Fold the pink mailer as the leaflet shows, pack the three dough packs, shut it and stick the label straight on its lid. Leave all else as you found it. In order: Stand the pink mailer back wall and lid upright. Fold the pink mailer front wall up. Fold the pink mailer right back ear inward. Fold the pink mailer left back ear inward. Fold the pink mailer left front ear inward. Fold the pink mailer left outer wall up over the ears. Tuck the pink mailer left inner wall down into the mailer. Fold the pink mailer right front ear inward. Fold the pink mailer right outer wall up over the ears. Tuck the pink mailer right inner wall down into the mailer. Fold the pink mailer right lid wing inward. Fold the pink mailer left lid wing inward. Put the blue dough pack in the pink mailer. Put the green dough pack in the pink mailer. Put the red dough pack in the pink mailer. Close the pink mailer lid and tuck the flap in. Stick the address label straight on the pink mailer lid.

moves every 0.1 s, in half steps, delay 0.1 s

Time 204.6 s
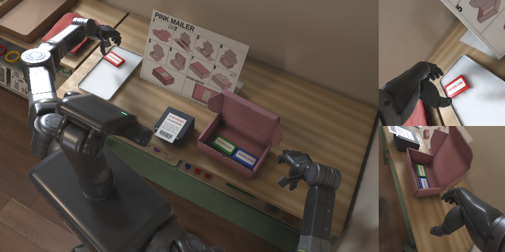C558 R583762368500600500480500598083t515498624i521595625m504596625r488597622l472597606e569729272 L416777523489599509438500421067t515494624i521412625m504412625r488412622l473411609e384705430

L502562500l500498499
L500536498
L500520498
L500520498l499497499
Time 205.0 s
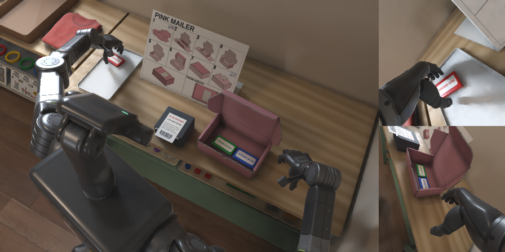C558 R583762368500600500480500598083t515498624i521595625m504596625r488597622l472597606e569729272 L416789524489599509438500421069t515495624i521411625m504412625r488411622l473413610e391713431

L502512498
hold
L498500496500502502500
hold
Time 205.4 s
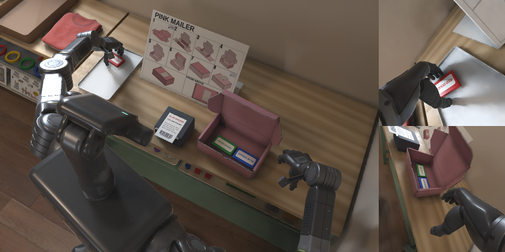C558 R583762368500600500480500598083t515498624i521595625m504596625r488597622l472597606e569729272 L416791524489599509438501421069t515495624i521411625m504412625r488411622l473412609e394715431

hold
L500500498t500497500i500504500m500503500r500502500l499500500
Lt500491500i500509500m500508500r500508500l499506500
Lt500488500i500513500m500512500r500512500l500509500
Lt500488500i500513500m500512500r500512500l500508499
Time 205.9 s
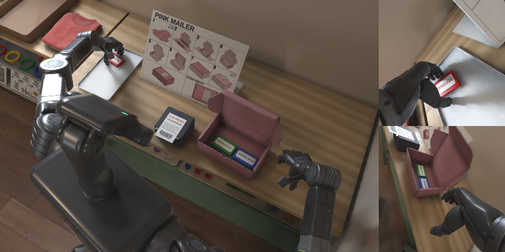C558 R583762368500600500480500598083t515498624i521595625m504596625r488597622l472597606e569729272 L416791524489599509438501422063t515492624i521413625m504415625r488414622l473414610e394715431

Lt500499500i500501500m500500501r500505500l500503499
Lt501488499i500504500m500502500r500502500
Lt502474494i500510498m500505498r500503499
Lt502465490i500516497m500509497r500505499
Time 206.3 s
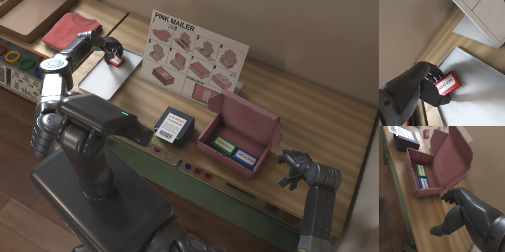C558 R583762368500600500480500598083t515498624i521595625m504596625r488597622l472597606e569729272 L416791524489599509438501422050t515485625i521421625m504421626r487423622l473422609e394715431

Lt501468491i500517497r500506499
Lt501467490i499521496m501514497l500504500
Lr501506499
L498498498
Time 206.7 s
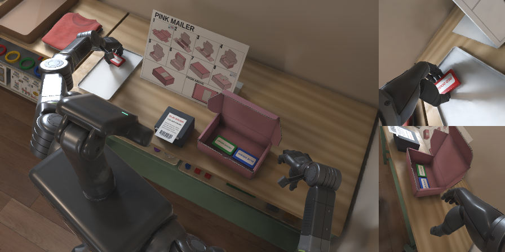C558 R583762368500600500480500598083t515498624i521595625m504596625r488597622l472597606e569729272 L416791524489599509438501422046t516482624i521420625m504421625r487423622l473422609e394715431

L498486498
L500468498
L508432495t500469491i500519497m500512497e456450501
L517408483
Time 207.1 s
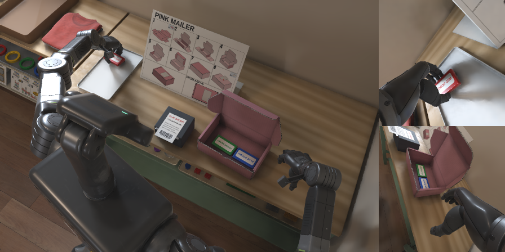C558 R583762368500600500480500598083t515498624i521595625m504596625r488597622l472597606e569729272 L416789524489599509438500422046t516482624i520421625m504421626r488426621l473425609e392714431

L530422452500502500500t499470491
L544454421500506500500t499470492i500518497
L551476406500508498500t499471492
L555480402500510498500
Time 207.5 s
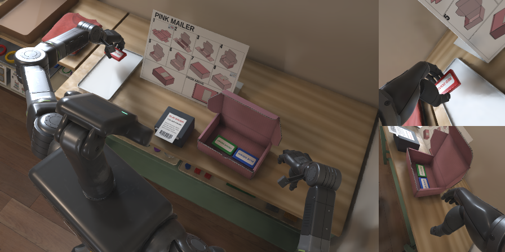C558 R583762368500600500480500598083t515498624i521595625m504596625r488597622l472597606e569729272 L422775516488599510436500423046t515482624i521421625m504421626r488426621l473425609e378701428

L555480402498510500500
L555480402498510500500
L555480404498508500500
L555480404498508500500
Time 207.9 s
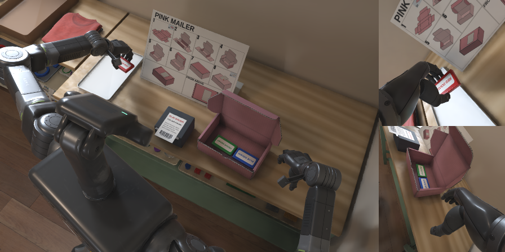C558 R583762368500600500480500598083t515498624i521595625m504596625r488597622l472597606e569729272 L433772496489599511431500427046t515482624i521421625m504421626r488426621l473425609e368696423

L555480404498508498500
L553480404500510498500
L553482404500510500500
L555480404498510500500
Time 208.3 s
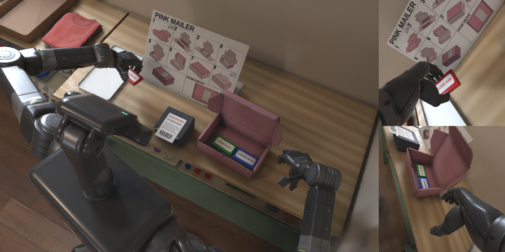C558 R583762368500600500480500598083t515498624i521595625m504596625r488597622l472597606e569729272 L444768477491599511427501432046t515482624i521421625m504421626r488426621l473425609e365694421

L555480404498508500500
L553482404498508500500
L555484406500508500500t500472492i500517497r500502500e523508516
L559486410500510500500
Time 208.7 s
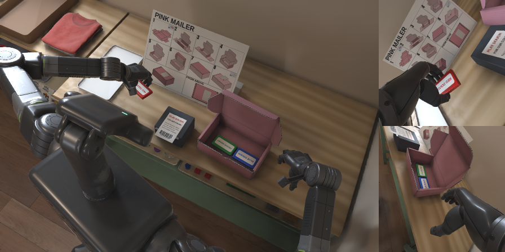C558 R583762368500600500480500598083t515498624i521595625m504596625r488597622l472597606e569729272 L455765457491599511423501436046t515482624i521421625m504421626r488426621l473425609e366695421

L572490419500510500500
L582500426498508502500
L587502432498506502500t501470492m501512497
L589502434500506500500
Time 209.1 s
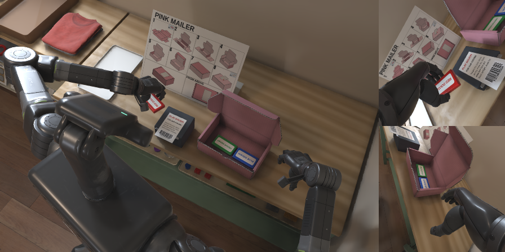C558 R583762367500600500480500598083t515498624i521595625m504596625r488597622l472597606e569729272 L469763441492599512419500441046t514483624i521421625m504421626r488426621l473425609e376700427

L589502434500508500500e598540529
L587504434500508500500e603536524
L587502434500508500500e605532518
L583502438500506498500
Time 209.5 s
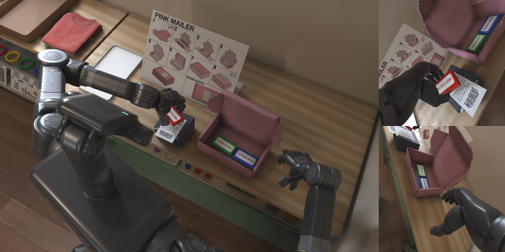C558 R583762368500600500480500598083t515498624i521595625m504596625r488597622l472597606e569729272 L488764427492599512416500445046t515482624i521421625m504421626r488425621l473425609e396709433

L551500460500504498500
L517500485
L498498498
hold
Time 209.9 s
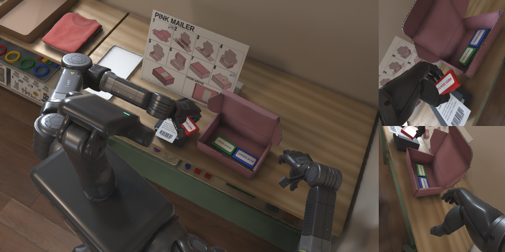C558 R583762368500600500480500598083t515498624i521595625m504596625r488597622l472597606e569729272 L500765419493599512415500448046t515482624i521421625m504421626r488425621l473425609e410713435

hold
hold
L498500500t502470492
L498500502
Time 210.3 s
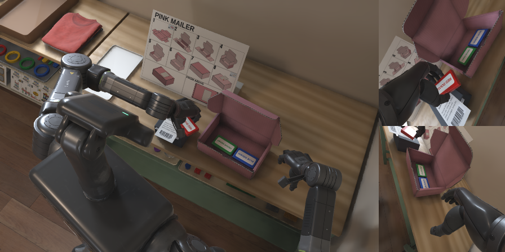C558 R583762368500600500480500598083t515498624i521595625m504596625r488597622l472597606e569729272 L499765419493599512415500448046t515482624i521421625m504421626r488425621l473425609e410714434

hold
hold
hold
L534502480500490500500
L569506461500478500500
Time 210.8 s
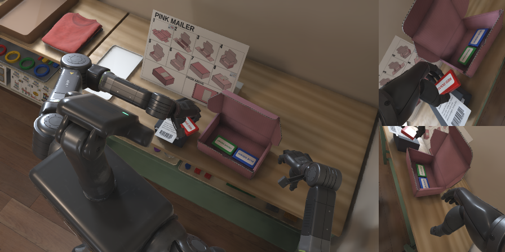C558 R583762368500600500480500598083t515498624i521595625m504596625r488597622l472597606e569729272 L499765419493599512415500448046t515482624i521421625m504421626r488425621l473425609e409714434

L592508449500474500500
L592506451502474500500e631526468
L590506451502474500500e627520459
L590504453502472500500e622518449
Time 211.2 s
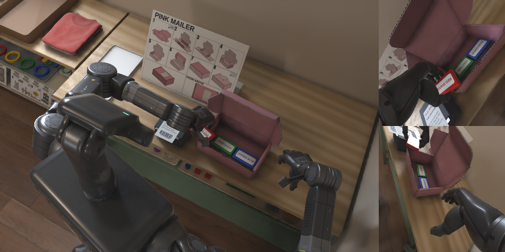C558 R583762368500600500480500598083t515498624i521595625m504596625r488597622l472597606e569729272 L516767411491599511424500435046t515482624i521421625m504421626r488425621l473425609e432720430

L586506452500472500500e613518440
L585508456500476500500e603510437
L579522486500486498500t503470492e574506449
L569536515500494498500e547504463
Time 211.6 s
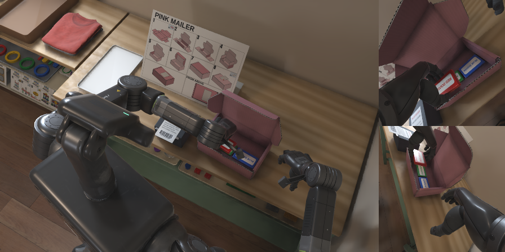C558 R583762367500600500480500598083t515498624i521595625m504596625r488597622l472597606e569729272 L534769402488599509438499421046t515482624i521421625m504421626r488425621l473425609e456724419

L548564528e524516472
L528584524e512526473
L511574513
L502546506
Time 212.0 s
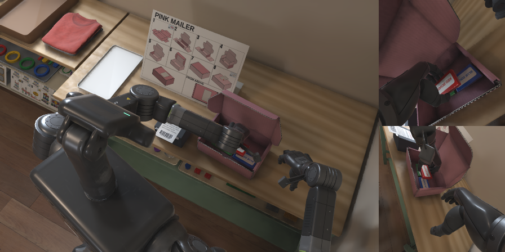C558 R583762368500600500480500598083t515498624i521595625m504596625r488597622l472597606e569729272 L546781405487599508441499419046t516483624i521421625m504421626r488426621l473425609e463726412

L498520502
hold
L496500500
hold
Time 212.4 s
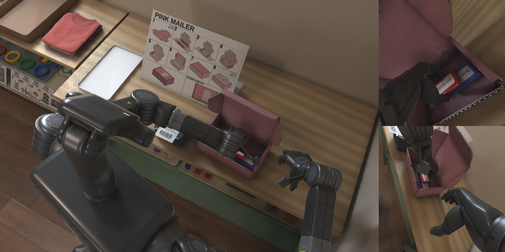C558 R583762367500600500480500598083t515498624i521595625m504596625r488597622l472597606e569729272 L546788406488599509440500420046t516483624i521421625m504422626r488426621l473425609e463729410

Rt500504500i500496500m500497500r500498500 Lt501477495i499513498m500509498
Rt500507500i500494500m500495500r500493500l500495502 Lt500492499i500505500m500503500r500501500
Ri500494500m500495500r500496500l500493503 L498496500t500501500i500499500m500499500r500499500l500499500
Rt500505500i500495500m500495500r500496500 L498484500t500501500i500499500m500499500r500498500l500498500
Rt500504500m500499500r500496500 L496468500t500501500i500498500m500498500r500497500l500497500
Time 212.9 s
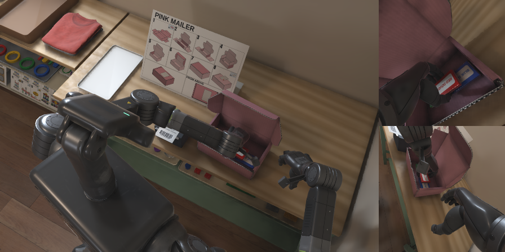C558 R583762367500600500480500598071t515504624i521589625m504591625r488592622l472592608e569729272 L546787406488599509440500420049t516485624i521420625m504420626r488426621l473425609e463729410

Rt500510500i500494500m500498500 L488436493t500502500i500498500m500498500r500497500l500497500
Rt500502500i500499500m500499500 L477412484t500506500i500495500m500495500r500493500l500494500
Rt500498500i500501500m500498500 L456418475i500497500m500497500e486474529
L436442475500502500500t499503500i500499500m500499499l500495500
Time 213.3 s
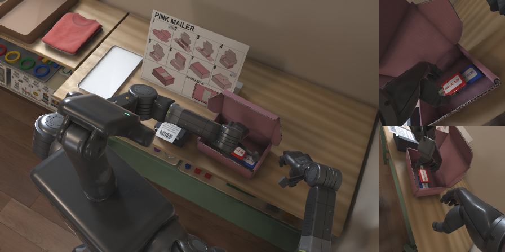C558 R583762368500600500480500598062t515510624i520585625m504589625r488588622l473590609e569729272 L543774403489599509440500420057t516489624i521416625m504417626r488420621l473419609e462726413

L421464504496514498500t499500500i500502500r500498500l500496500
Rm500499500 L413474538490528495500
L407478557486536493500e362480574
L407478559487538491500e353472563
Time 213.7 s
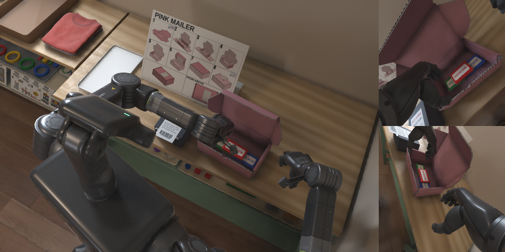C558 R583762367500600500480500598065t515507624i521587625m504587625r488588622l473590609e569729272 L528767406493600506431499428058t515490624i521417625m504417625r488417621l473415609e449723423

L409478557487538491500e350466547
L411480558487538491500e347460533
L411480560487538491500
L415478558487536489500
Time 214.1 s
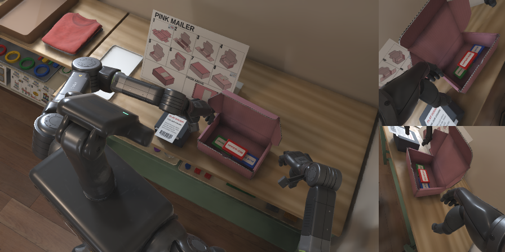C558 R583762367500600500480500598065t515507624i521587625m504587625r488588622l473590609e569729272 L510763417500600498414499449058t515490624i521417625m504417625r488417621l473414609e418717434

L442474548491532483500
L475472536496528476500
L498470528498524470500
L506470525498522468500
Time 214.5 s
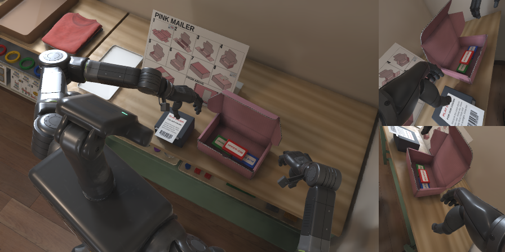C558 R583762368500600500480500598065t515507624i521587625m504587625r488588622l473590609e569729272 L501758426512599492405509470058t515490624i521417625m504417625r488417621l473414609e395709433

L508470521501522466500
L508470523501522466500
L508470523501522466500
R502496502 L510470525500522468500
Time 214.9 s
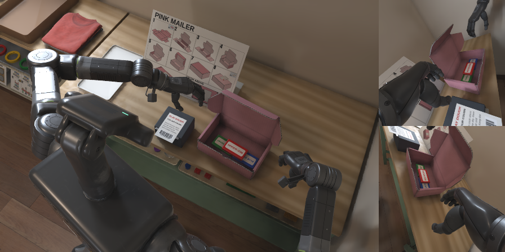C558 R583762368500600500480500598065t515507624i521587625m504587625r488588622l473590609e569729272 L503752431534593489406532485058t515490624i521417625m504417625r488417621l473414609e387706431

R518480523503492510500 L510470523500522468500e493530489
R538458549506482521500 L512470523501522466500
R551444566508476525500 L512472523501522466500
R551444570508474525500 L512472525501522466500
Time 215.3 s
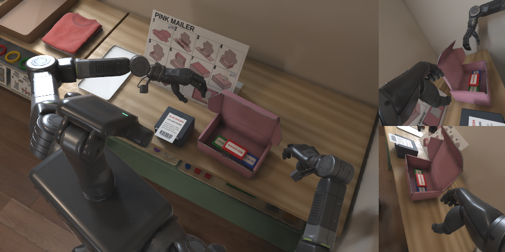C558 R588757374491600502472495596065t515507624i521587625m504587625r488588622l473590609e570728280 L506746436552584483415553499058t515490624i521417625m504417625r488417621l473414609e386711429

R541452569508478523500 L510472521501522466500
R529458568507482519500 L509474519500522468500
R512468575505490512500 L509472519502522468500
R497478590 L510470521502522468500
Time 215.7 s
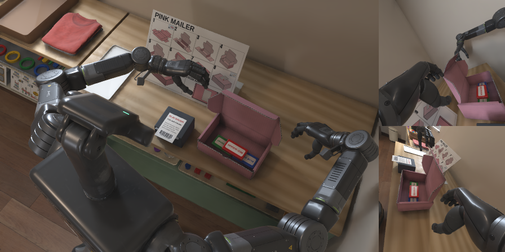C558 R595747389475597505460485590065t515507624i521587625m504587625r488588622l473590609e572718305 L509740441567570474430571511058t515490624i521417625m504417625r488417621l473414609e390723426

R491492573500500500500 L512472523500522468500e565546489
R493496536 L512474521500520470500e575544490
R500500504 L509482513500516478500e563532491
L508486505501508486500e541518493
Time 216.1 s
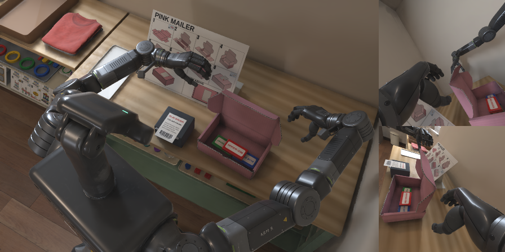C558 R593746402474596505459484590065t515507624i521587625m504587625r488588622l473590609e567708322 L512734446576554464450584521058t515490624i521417625m504417625r488417621l473414609e403733424

Le520508497
hold
hold
hold
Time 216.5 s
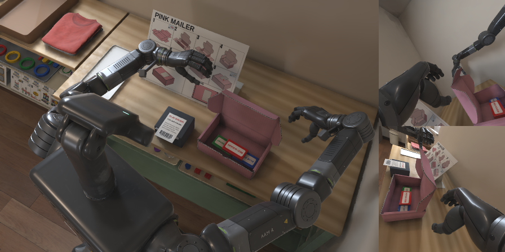C558 R594746401474596505459484590065t515507624i521587625m504587625r488588622l473590609e568708322 L513733446577551462454586522058t515490624i521417625m504417625r488417621l473414609e408735423

L500498498500502500500
hold
L500496496500500500500
R496496496 L498496498
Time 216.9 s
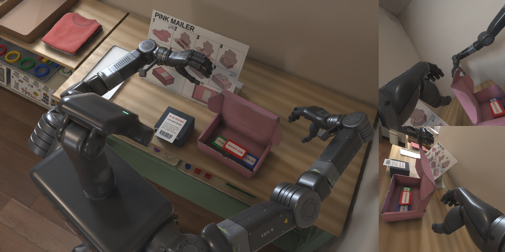C558 R594746401474596505459484590065t515507624i521587625m504587625r488588622l473590609e568708322 L513733446577551461454586522058t515490624i521417625m504417625r488417621l473414609e408735423

hold
L498498498
hold
hold
R473498514 L521506484t500503500i500496500m500497500r500496501l500497500
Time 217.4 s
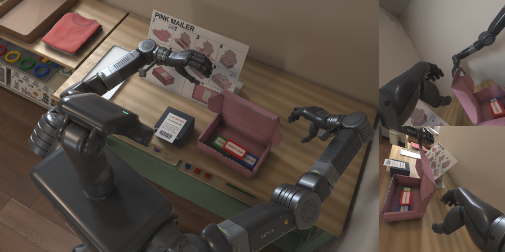C558 R593746401474596505459484590065t515507624i521587625m504587625r488588622l473590609e568709321 L512733446577551462454586522058t515490624i521417625m504417625r488417621l473414609e408735423

R448498530498500500500 L544514471498498500500t500504500m500496500l500498500
R435500537 L555520464498498498500r500496500
R441500536 L551518468498496498500l500499500
R460498521 L532512478
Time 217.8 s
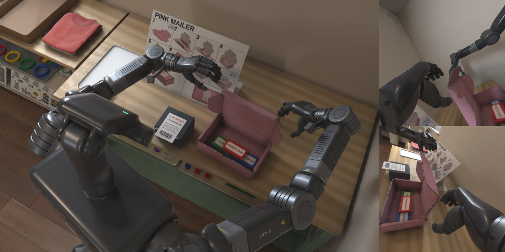C558 R584746407474597504459485590065t515507624i521587625m504587625r488588622l473590609e566712322 L521736441578550462454587521065t515493624i521414625m504413625r488413622l473412609e412738421

R483498507 L513502489l500498500
hold
hold
L498496498
